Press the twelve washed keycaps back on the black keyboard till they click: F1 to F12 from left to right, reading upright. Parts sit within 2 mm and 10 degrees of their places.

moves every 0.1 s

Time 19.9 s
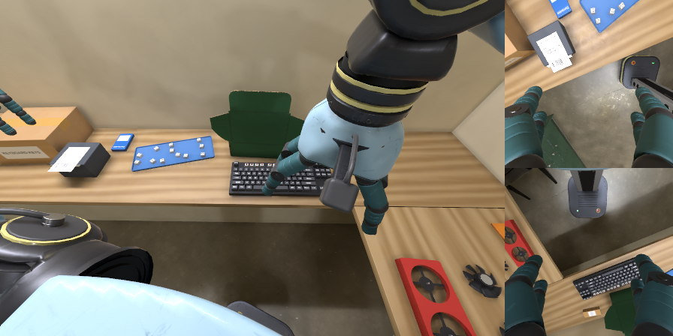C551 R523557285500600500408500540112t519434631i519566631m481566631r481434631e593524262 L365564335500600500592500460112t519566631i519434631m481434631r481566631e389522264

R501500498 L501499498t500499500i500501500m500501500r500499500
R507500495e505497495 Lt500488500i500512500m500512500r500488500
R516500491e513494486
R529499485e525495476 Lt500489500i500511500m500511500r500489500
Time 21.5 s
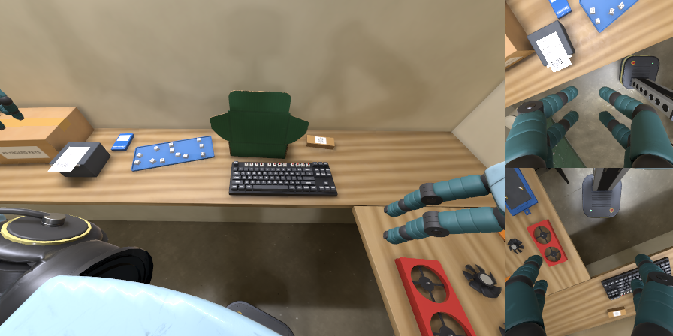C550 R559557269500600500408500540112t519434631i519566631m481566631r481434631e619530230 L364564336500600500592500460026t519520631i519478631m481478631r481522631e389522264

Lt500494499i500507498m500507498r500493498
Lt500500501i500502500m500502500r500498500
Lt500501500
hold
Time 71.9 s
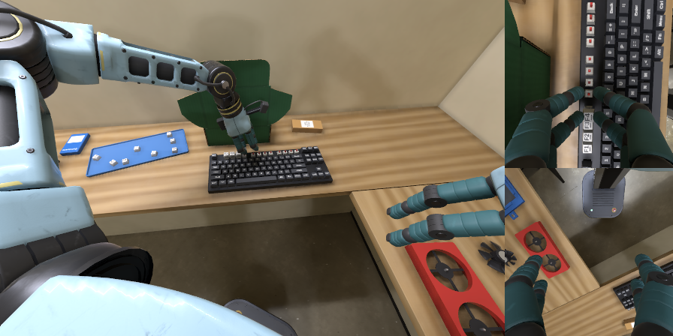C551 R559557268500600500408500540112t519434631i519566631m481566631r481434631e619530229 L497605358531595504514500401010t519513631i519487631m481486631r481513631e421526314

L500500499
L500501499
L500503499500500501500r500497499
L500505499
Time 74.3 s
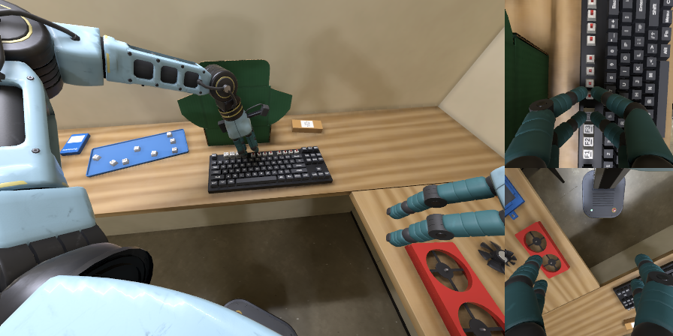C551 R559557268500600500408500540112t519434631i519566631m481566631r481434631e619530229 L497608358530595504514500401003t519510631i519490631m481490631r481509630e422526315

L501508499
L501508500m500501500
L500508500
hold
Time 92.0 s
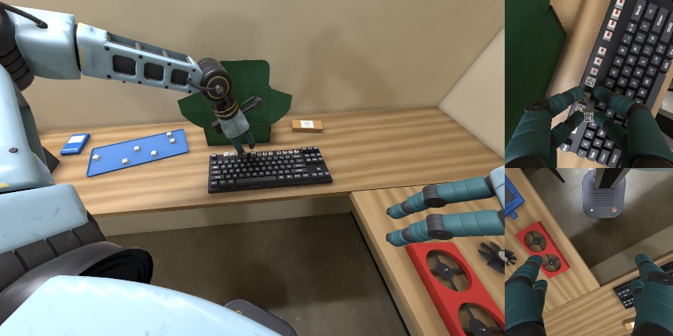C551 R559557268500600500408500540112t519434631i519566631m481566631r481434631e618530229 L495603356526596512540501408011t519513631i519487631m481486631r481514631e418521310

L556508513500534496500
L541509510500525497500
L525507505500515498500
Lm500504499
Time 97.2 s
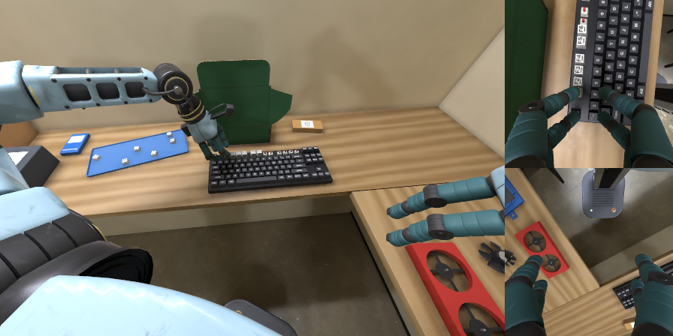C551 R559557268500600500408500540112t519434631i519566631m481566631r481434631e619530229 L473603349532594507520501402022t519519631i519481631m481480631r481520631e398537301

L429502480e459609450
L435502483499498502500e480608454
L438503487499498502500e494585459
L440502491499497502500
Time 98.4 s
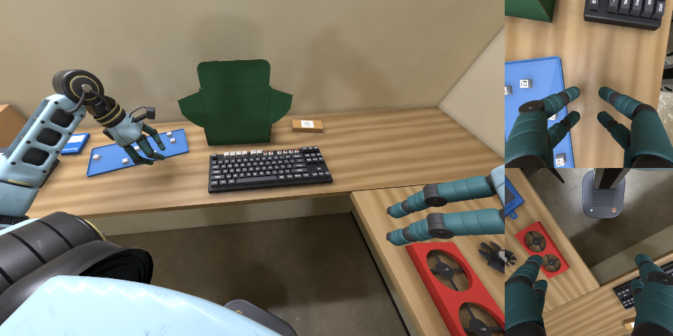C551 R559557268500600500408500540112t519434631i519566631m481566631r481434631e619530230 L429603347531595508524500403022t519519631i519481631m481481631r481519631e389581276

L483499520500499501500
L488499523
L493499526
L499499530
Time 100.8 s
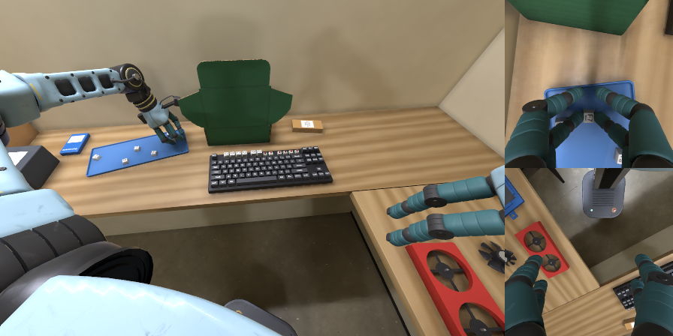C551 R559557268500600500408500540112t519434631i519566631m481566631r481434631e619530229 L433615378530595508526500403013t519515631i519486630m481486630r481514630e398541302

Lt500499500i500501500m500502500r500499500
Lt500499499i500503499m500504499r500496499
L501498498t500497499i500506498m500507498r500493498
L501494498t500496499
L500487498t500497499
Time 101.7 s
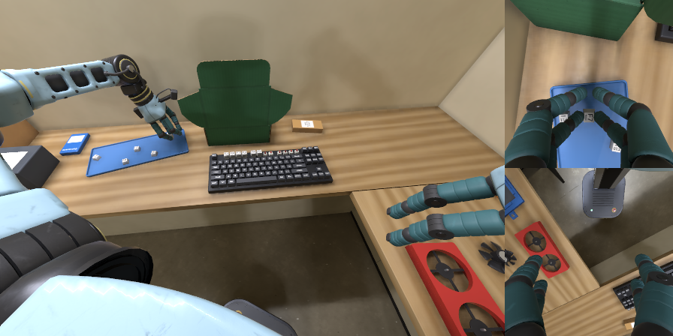C551 R559557268500600500408500540112t519434631i519566631m481566631r481434631e619530229 L432609377530595508527500404006t519512630i519490629m481486631r481514631e396541299

L486480474500480500500t500501501r500498500e473569468
L487487468500473500500m500501499e481600467
L487494465500468500500
L486497465500464501500r500498499
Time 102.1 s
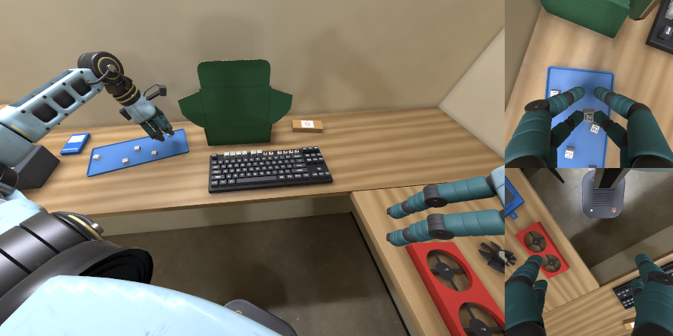C551 R559557268500600500408500540112t519434631i519566631m481566631r481434631e619530229 L429603369528595515549500413011t519514631i519487631m481486632r481514632e389565290

L485499465500461501500m500502499
L487499466500460501500r500498499
L491499467499461501500r500498499
L495499469499461500500
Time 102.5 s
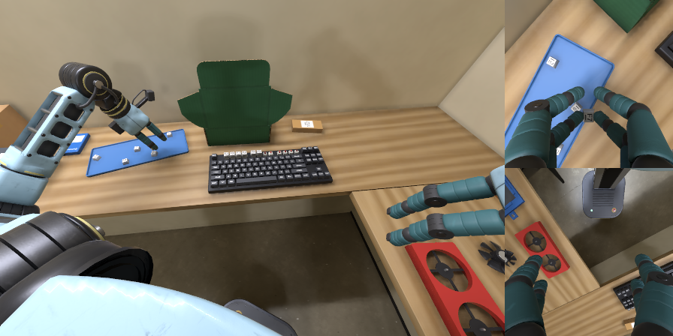C551 R559557268500600500408500540112t519434631i519566631m481566631r481434631e619530229 L425603361521595524576500435011t519514631i519487631m481486631r481514631e390582280

L499499472499462500500e500512481
L504500475499462500500m500503499e497504485
L509500477499462501500e498501491
L514500480499462500500e501502499
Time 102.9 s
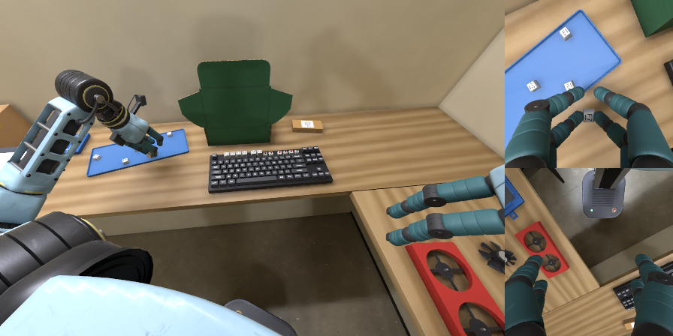C551 R559557268500600500408500540112t519434631i519566631m481566631r481434631e619530230 L425603352508595530597500474011t519514631i519487631m481486631r481514631e390585275

L518499482500462500500r500497499e502501506
L522499485500462500500
L526499487500463500500m500503499
L531499490500463500500
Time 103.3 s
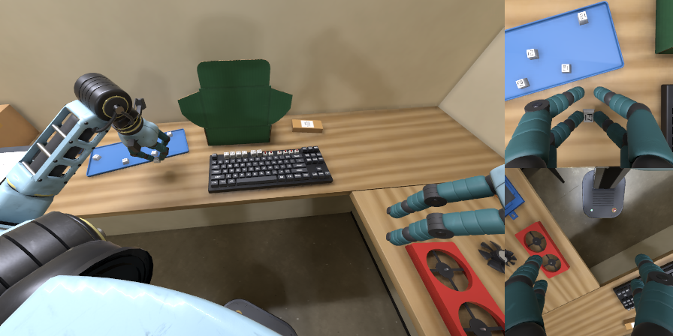C550 R559557268500600500408500540112t519434631i519566631m481566631r481434631e619530230 L431603348495595531599501514011t519514631i519487631m481486631r481514631e391584277

L536499492500463499500
L537499494500465499500
L534499496500470499500m500504499e502448538
L528500497500473499500e509460535
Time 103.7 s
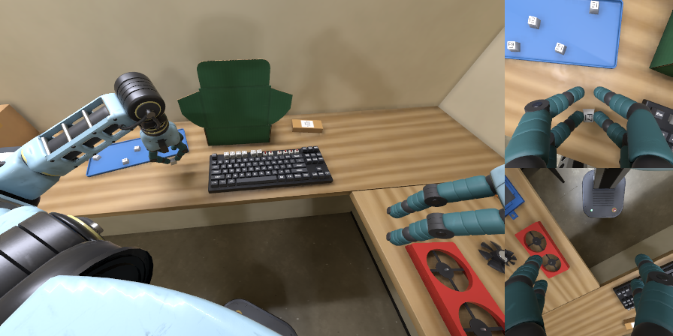C551 R559557268500600500408500540112t519434631i519566631m481566631r481434631e619530230 L442603346485595527588501548011t519514631i519487631m481486631r481514631e390572289

L525500498500475499500e519490533
L531500500500474499500e532513538
L542499502500472499500e540510546
L553498506500469500500r500496499e546493553
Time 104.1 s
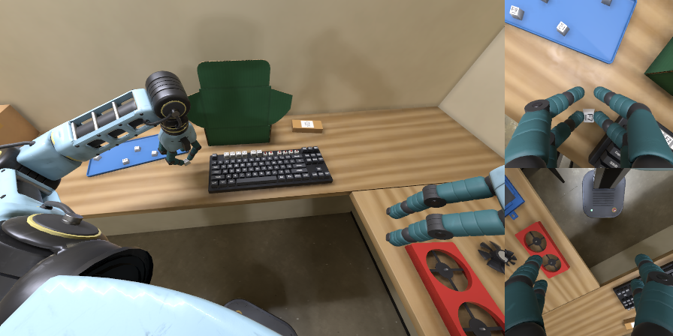C550 R559557268500600500408500540112t519434631i519566631m481566631r481434631e619530230 L450603346479595521571500570011t519514631i519487631m481486631r481514631e397572300

L559497508500467500500e551477554
L564497510501465501500e559473552
L568497512501464501500e566473547
L574497514501463501500e576476542
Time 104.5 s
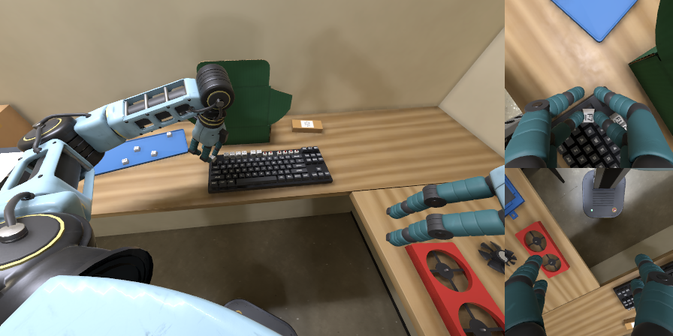C551 R559557268500600500408500540112t519434631i519566631m481566631r481434631e619530229 L469603349472595512542501591011t519514631i519487631m481486631r481514631e414566316

L579497517501463500500e583476535
L580499518501465500500e585476526
L576502518501468500500e583473517
L565505515502474499500r500496498e571476509
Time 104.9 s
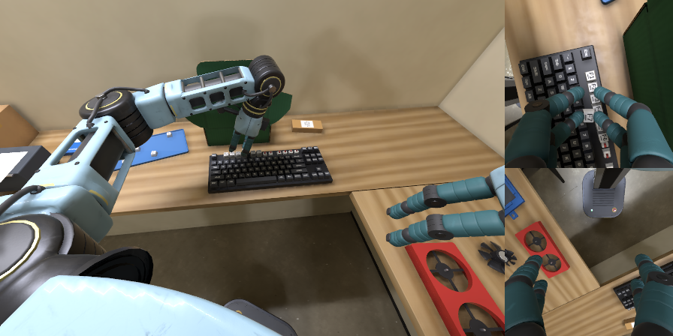C551 R559557268500600500408500540112t519434631i519566631m481566631r481434631e618530229 L492603355468595500506502600011t519514631i519487631m481486631r481514631e439558326

L551507512502480499500e557481503
Re500500500 L534507508502486498500e539488499
hold
L508503502m500504499
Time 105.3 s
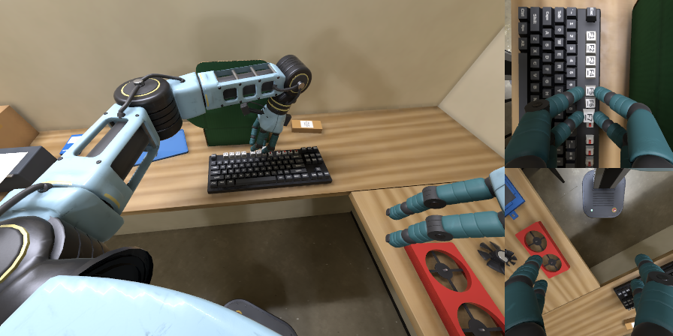C551 R559557268500600500408500540112t519434631i519566631m481566631r481434631e618530229 L504605358468595495488501599011t519514631i519487631m481486631r481513631e453553327

Lm500505498
hold
Lr500496499
hold
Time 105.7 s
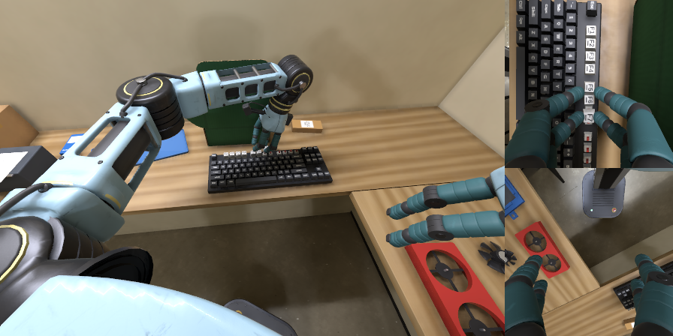C551 R559557268500600500408500540112t519434631i519566631m481566631r481434631e618530229 L505606359469595495486500599011t519514631i519487631m481487631r481514631e454553327

L499500498
L498502498
L497505498e500498500
L497508499e501496500
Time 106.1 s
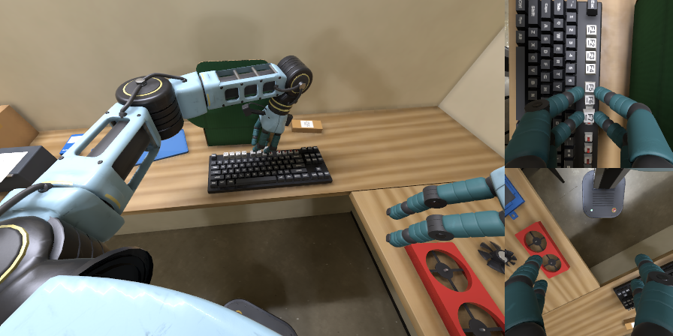C551 R559557268500600500408500540112t519434631i519566631m481566631r481434631e618530229 L505606358469595495486500599011t519514631i519487631m481487631r481514631e453553327

L498509499
L498508500501500500500r500495499
L499506499t500503500i500497500m500501499r500498499
L499504499m500500499r500499499
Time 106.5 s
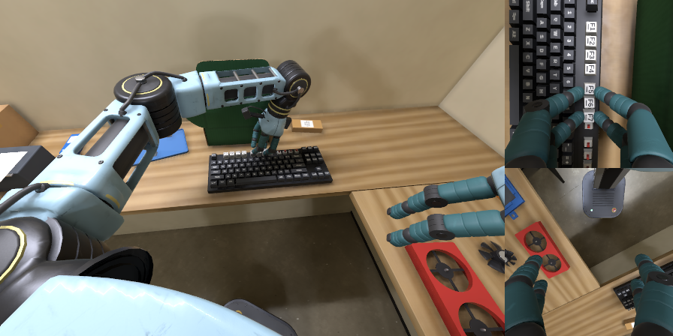C551 R559557268500600500408500540112t519434631i519566631m481566631r481434631e618529229 L505608359469595496486500599012t519514631i519486631m481487631r481514631e453552327

L499503499m500499499
Lr500500499
L499500499
L499494499m500499500r500501500
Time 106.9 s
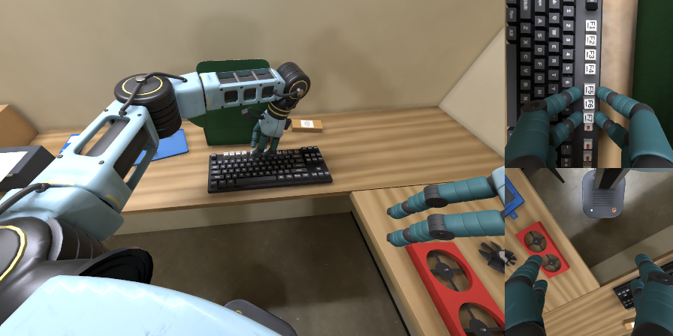C551 R559557268500600500408500540112t519434631i519566631m481566631r481434631e618530229 L505609359469595496486500599016t519517631i519484631m481485630r481514630e453552327

L499489499r500501500
L500488499r500501500
L500490499t500495500i500504501m500503501r500496501
Lr500496501
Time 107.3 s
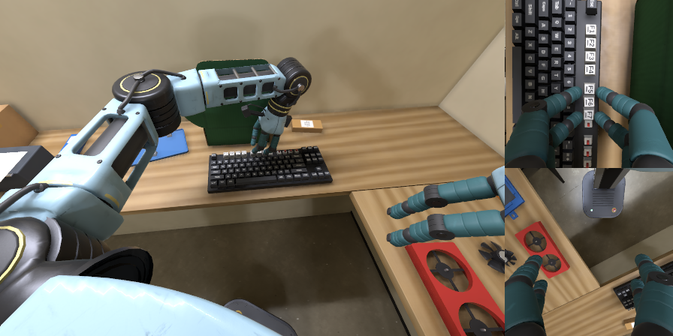C551 R559557268500600500408500540112t519434631i519566631m481566631r481434631e618529229 L505606359469595496486500599015t519516631i519484631m481485630r481515631e453551327

L499498499t500495500i500505501m500503501
L499500499t500498500i500502500m500502500r500499500
L499502499t500496499i500507498m500506498r500494498
L499504499t500498500i500502500m500503500r500498500
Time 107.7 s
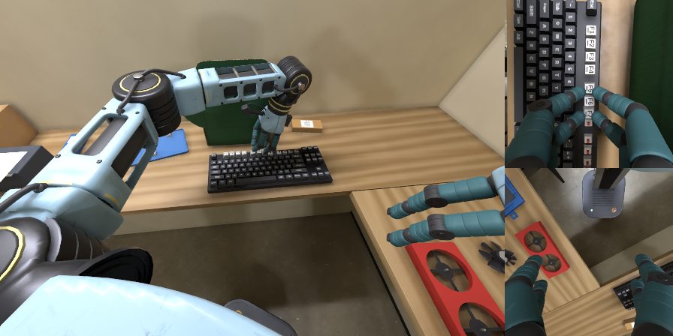C551 R559557268500600500408500540112t519434631i519566631m481566631r481434631e618529229 L505606359469595496486500599006t519511631i519489631m481488631r481511631e453551327

L498506499t500497499i500506498m500505499r500495499
L498508499t500501500i500499500m500500501r500501500
L497508499t500501500r500501500
L497508498r500502501
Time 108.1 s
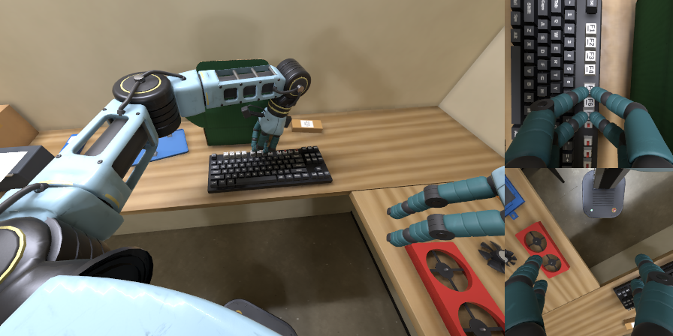C551 R559557268500600500408500540112t519434631i519566631m481566631r481434631e618530229 L505607359470595496486499599001t519509631i519492630m481491630r481508630e453552327

L497509499
Lm500498501
hold
Lm500497501
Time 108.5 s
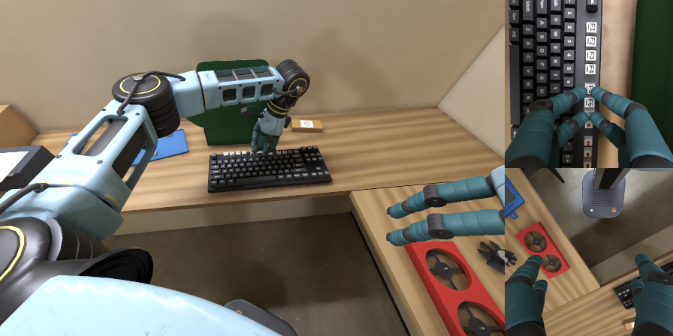C550 R559557268500600500408500540112t519434631i519566631m481566631r481434631e618530230 L505608359470595497486499599003t519510631i519490631m481492630r481509630e452552328

Lm500497502r500502502
hold
Lm500496502
L497506499t500507500i500493500m500489502r500510502
L497498499t500509500i500491500m500484502r500515502
L495490498499501501500m500482502r500517502
L486485496499503499500i500495500m500491500r500517502
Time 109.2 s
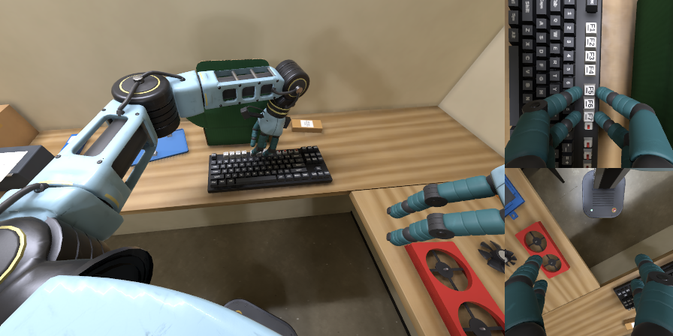C551 R559557268500600500408500540112t519434631i519566631m481566631r481434631e618530229 L504608359470595496486499599018t519517631i519483631m481480632r481518631e452552327

L473483492500507496500m500498500r500504500
L452489488500513492500m500503499r500497499
L434494485500519489500m500504499r500495499
L419499483499524487500
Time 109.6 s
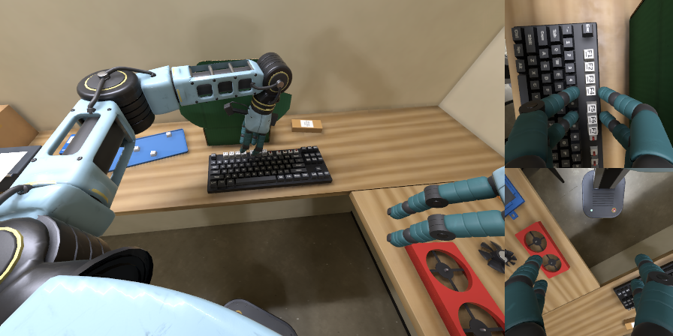C551 R559557268500600500408500540112t519434631i519566631m481566631r481434631e618529229 L493604356476597500497499600022t519519631i519481631m481479631r481522631e436550326

L411501483498527487500m500502500r500497500
L408502483497529488500
L409501484497529489500r500499500
L412501486496529491500
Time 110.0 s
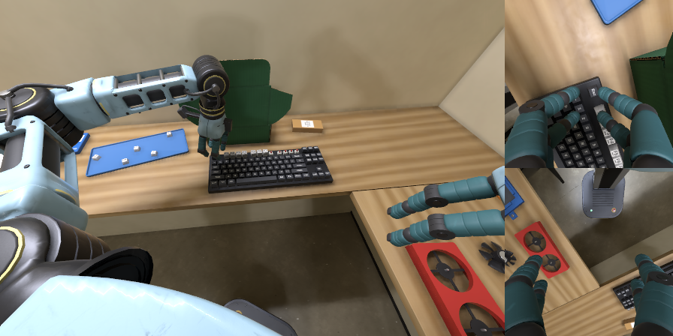C551 R559557268500600500408500540112t519434631i519566631m481566631r481434631e619530229 L468604351490599503526499597022t519519631i519481631m481480631r481519631e407552312

L414501488496530492500
L417501491496530494500
L420500494497530496500
L423500496498529498500
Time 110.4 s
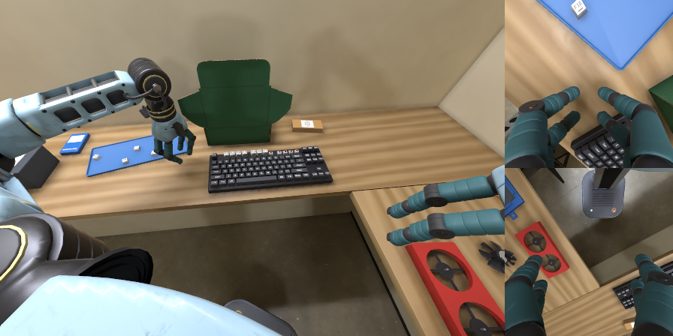C551 R559557268500600500408500540112t519434631i519566631m481566631r481434631e619530229 L443605348499600501554499584022t519519631i519481631m481481631r481519631e390554293

L426500498498529499500
L428499500499529500500
Re500500501 L431499501501530501500e488504469
L433499503502530502500
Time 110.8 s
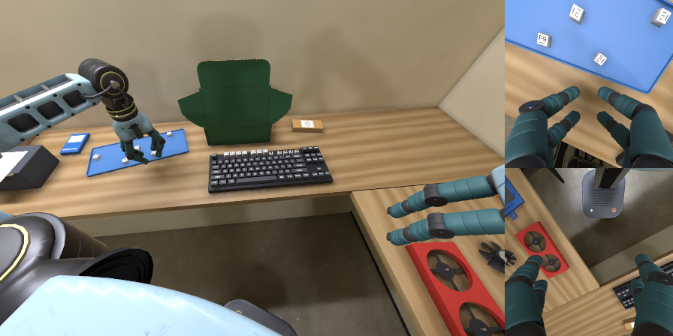C551 R559557268500600500408500540112t519434631i519566631m481566631r481434631e619530229 L421605348501600500577499564022t519519631i519481631m481481631r481519631e384554281

L436499504504530503500
L439499506505529503500
L441498508507529504500
L443498510509529504500
